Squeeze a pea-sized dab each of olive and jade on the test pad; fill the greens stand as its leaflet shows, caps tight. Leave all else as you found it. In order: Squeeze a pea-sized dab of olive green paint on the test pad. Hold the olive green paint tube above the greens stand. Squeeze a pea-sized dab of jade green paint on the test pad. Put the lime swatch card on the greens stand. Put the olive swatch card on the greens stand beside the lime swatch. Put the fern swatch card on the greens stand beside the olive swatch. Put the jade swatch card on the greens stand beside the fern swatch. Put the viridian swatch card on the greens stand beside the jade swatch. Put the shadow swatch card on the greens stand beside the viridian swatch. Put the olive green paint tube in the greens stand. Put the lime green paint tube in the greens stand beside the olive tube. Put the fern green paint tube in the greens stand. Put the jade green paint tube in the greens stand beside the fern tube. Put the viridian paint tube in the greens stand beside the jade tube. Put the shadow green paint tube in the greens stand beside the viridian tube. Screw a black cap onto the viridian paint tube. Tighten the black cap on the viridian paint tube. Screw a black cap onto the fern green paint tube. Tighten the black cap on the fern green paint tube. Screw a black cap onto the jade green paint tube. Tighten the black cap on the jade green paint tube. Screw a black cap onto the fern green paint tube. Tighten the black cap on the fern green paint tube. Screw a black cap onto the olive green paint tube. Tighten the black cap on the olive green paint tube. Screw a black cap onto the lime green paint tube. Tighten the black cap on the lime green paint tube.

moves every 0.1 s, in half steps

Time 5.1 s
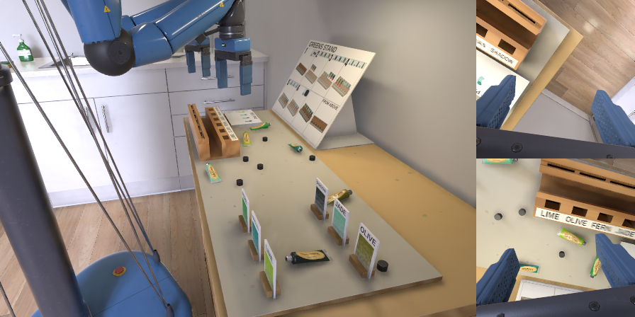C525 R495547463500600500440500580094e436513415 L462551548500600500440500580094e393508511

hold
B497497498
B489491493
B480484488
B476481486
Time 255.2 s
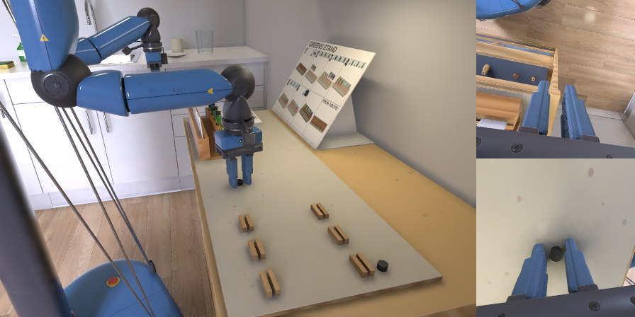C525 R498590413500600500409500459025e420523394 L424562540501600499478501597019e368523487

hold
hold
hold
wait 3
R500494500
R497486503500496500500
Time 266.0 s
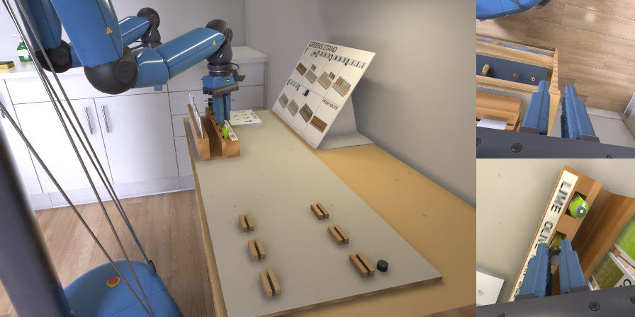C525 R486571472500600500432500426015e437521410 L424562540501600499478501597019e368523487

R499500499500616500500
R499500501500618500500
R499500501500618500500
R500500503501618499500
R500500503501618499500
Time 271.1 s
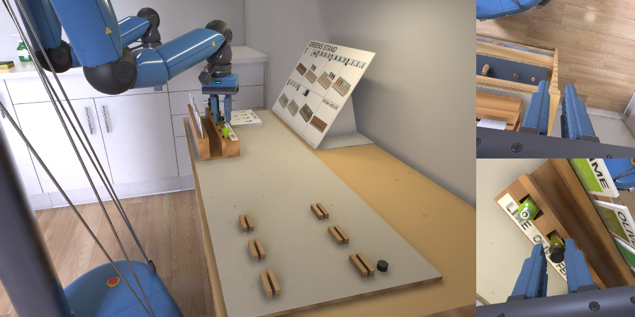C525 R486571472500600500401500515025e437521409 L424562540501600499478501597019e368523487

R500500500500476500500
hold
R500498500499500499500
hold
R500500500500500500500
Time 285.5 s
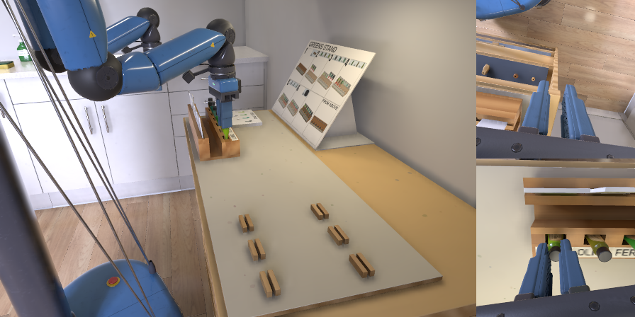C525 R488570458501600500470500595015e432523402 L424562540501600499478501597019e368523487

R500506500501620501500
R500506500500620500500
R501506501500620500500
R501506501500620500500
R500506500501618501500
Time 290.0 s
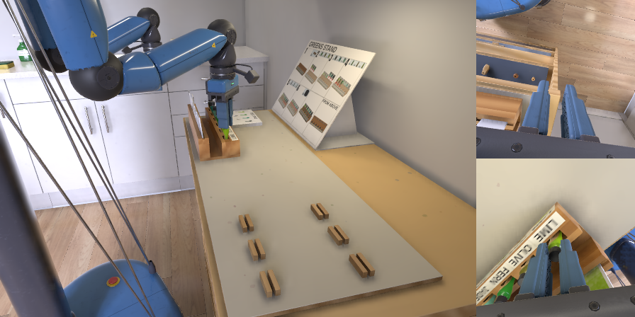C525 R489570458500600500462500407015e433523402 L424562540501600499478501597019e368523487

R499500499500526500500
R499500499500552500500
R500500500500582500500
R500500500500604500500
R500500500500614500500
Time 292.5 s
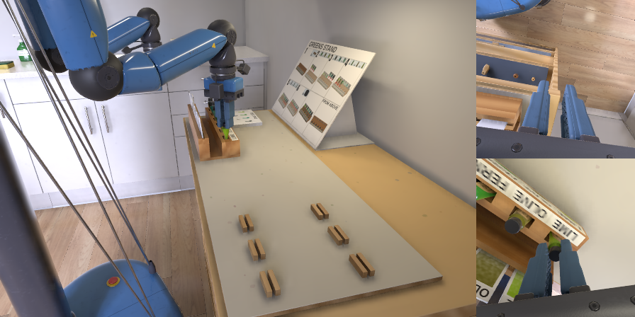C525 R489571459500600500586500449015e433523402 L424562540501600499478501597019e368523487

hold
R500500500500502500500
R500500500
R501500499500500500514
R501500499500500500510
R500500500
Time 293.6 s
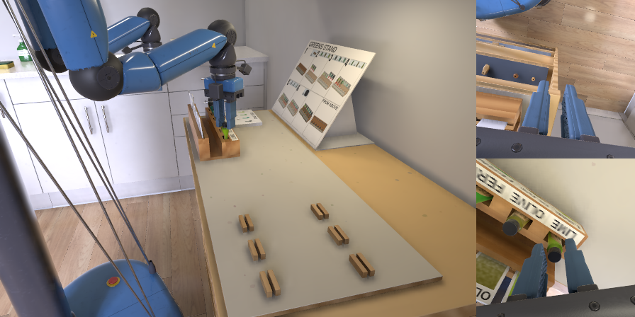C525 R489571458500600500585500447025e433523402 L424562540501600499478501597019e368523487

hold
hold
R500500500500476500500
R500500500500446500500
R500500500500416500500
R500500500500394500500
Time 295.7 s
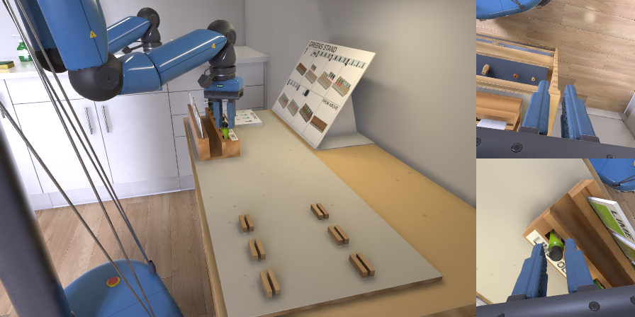C525 R488571459500600500403500524025e432523402 L424562540501600499478501597019e368523487

hold
R500500500500498500500
R500500500500504500500
R500500500500526500500
R500500500500552500500
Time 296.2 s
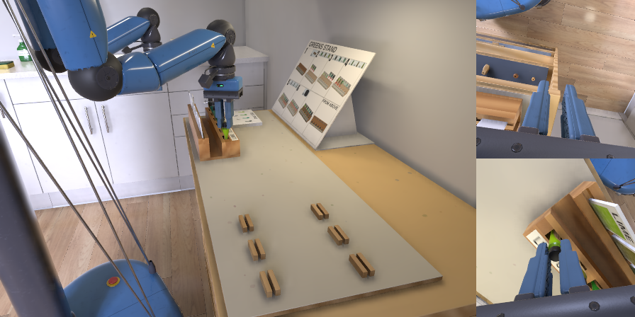C525 R488571458500600500404500528015e432523402 L424562540501600499478501597019e368523487

R500500500500582500500
R500500500500606500500
R500500500500616500500
R500500500500618500500
R500500500500618500500
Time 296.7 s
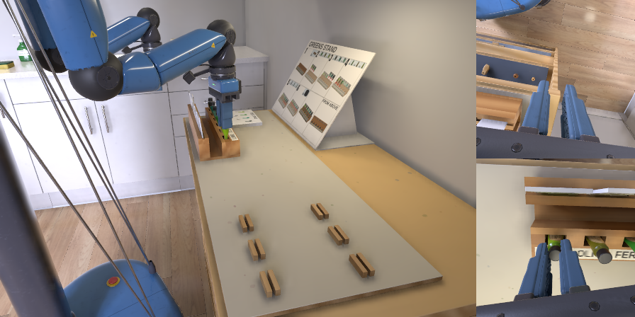C525 R488571458500600499467501595016e433523402 L424562540501600499478501597019e368523487

R501500501501618499500
R501500501501618499500
R500500500501620501500
R500500500501620501500
R501500501500618500500
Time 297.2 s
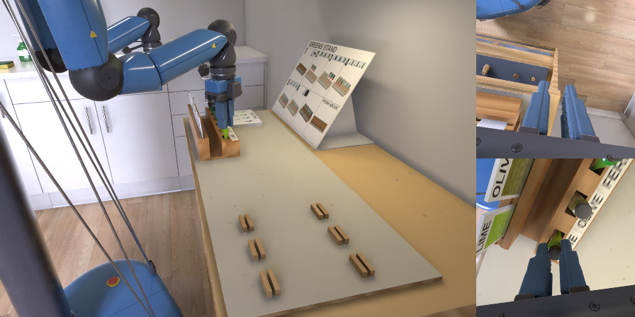C525 R488571458500600500571500570015e433523402 L424562540501600499478501597019e368523487

R501500501500618500500
R500500500500618500500
R501500499500618497500
R500500500500612497500
R501500501500584500500
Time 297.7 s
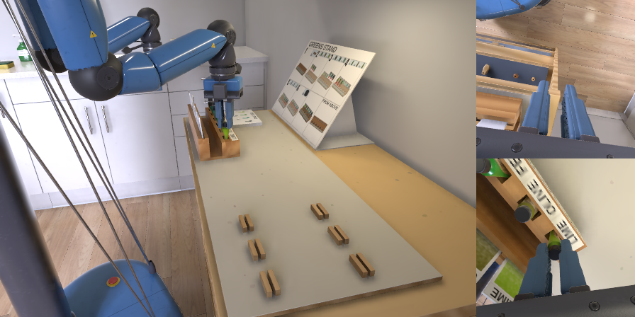C525 R488571458500600500598500479015e433523402 L424562540501600499478501597019e368523487

R503500500500554500500
R501500499500526500500
hold
hold
R501500499500502500514
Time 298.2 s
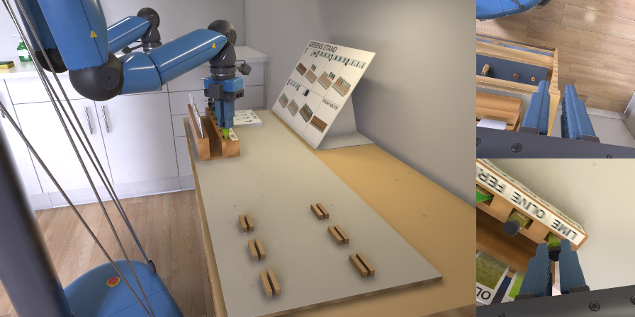C525 R488571459500600500585500448015e433523402 L424562540501600499478501597019e368523487

R501500499500502500510
hold
hold
hold
R499500501
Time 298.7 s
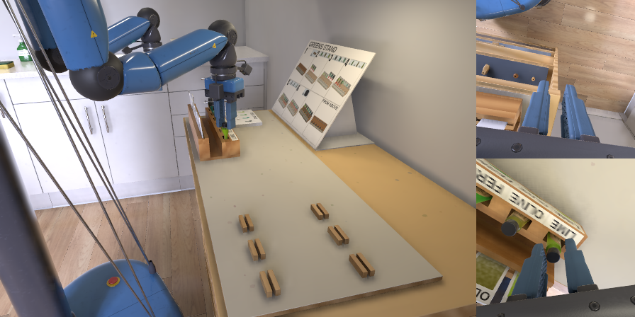C525 R489571458500600500585500447025e433523402 L425562540501600499478501597019e368523487

R499500501
hold
hold
hold
hold
R500492500 L500500500500500500540
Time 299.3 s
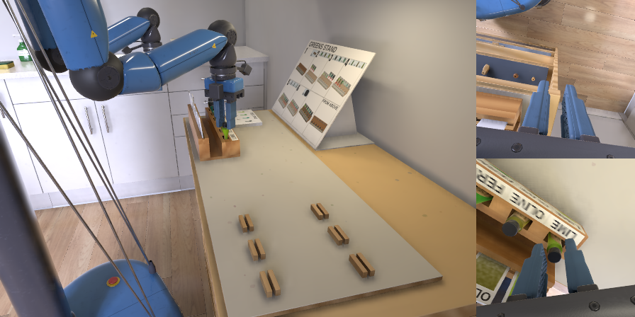C525 R489571459500600500585500447025e433523402 L425562540501600499478501597019e368523487

R499482499 L500500500500500500540
R494464494503500497500 L500498500500500500540
R490448490506500494535 L500498500500500500540
R480436480507500493500 L499500499500500500540
R471434470510500490500 L499500499500500500530
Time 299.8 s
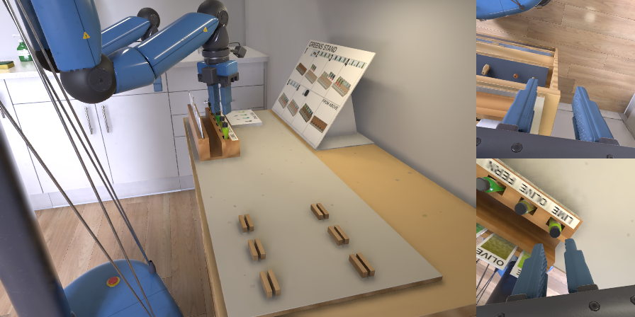C525 R486558455504600505585499447025e430523400 L425562540501600499478501597051e368523487

R466444466509500489500
R466458468507500490500
R473478476506500494500
R485494484503500497500
R493500493501500499500
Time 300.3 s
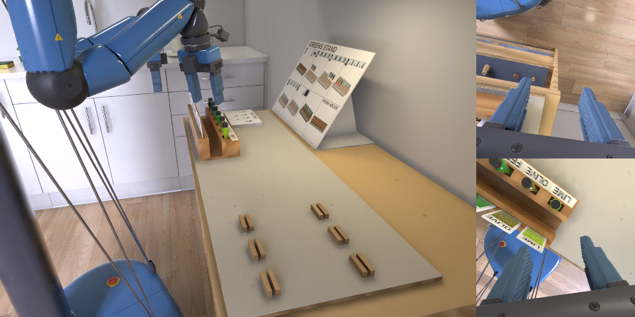C525 R479550449511599511585496447060e421523390 L424562540501600499478501597060e368523487

hold
hold
hold
hold
hold
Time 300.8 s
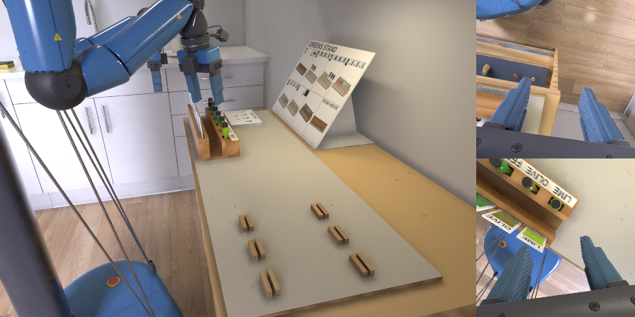C525 R479550449511599511585496447060e420523390 L424562540501600499478501597060e368523487

hold
hold
hold
hold
hold
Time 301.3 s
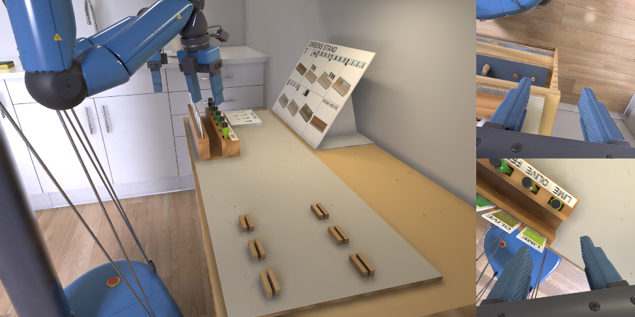C525 R479550449511599511585496447060e420523390 L424562540501600499478501597060e368523487

done
